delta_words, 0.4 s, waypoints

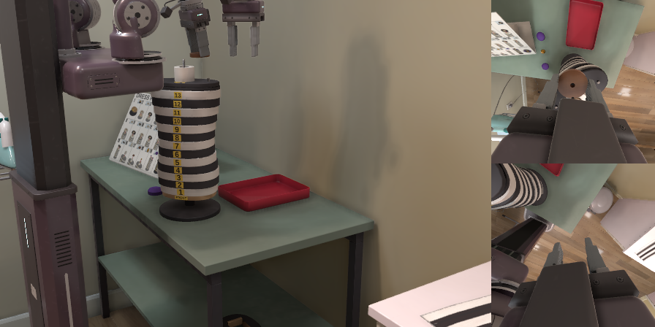R -5 140 1461, 0 100 0, 96 0 -28, 45. L -136 162 1721, 15 98 10, 49 1 -87, 54. Base. Camera 1366, 0 28 96, 100 1 0

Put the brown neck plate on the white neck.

R right 0 tipaway 0 L left 18 up 12 near 37 tipnear 1 cw 1 close 10 B500500500
